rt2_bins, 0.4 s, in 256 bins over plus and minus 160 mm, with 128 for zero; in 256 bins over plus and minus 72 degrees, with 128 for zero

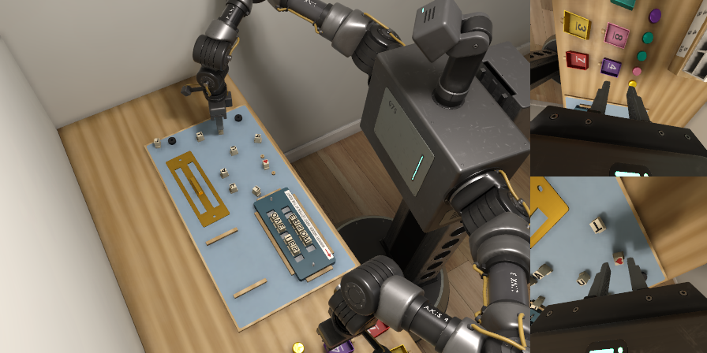R 470 -422 883, 0 -1 -100, -20 -98 1, 31. L 420 330 998, 0 0 -100, 99 13 0, 31. Base. Camera 655 539 2061, -18 -51 -84, -94 34 -1

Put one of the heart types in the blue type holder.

0 128 128 117 129 128 126 184 128 128 128 128 128 128 184 128 128 128
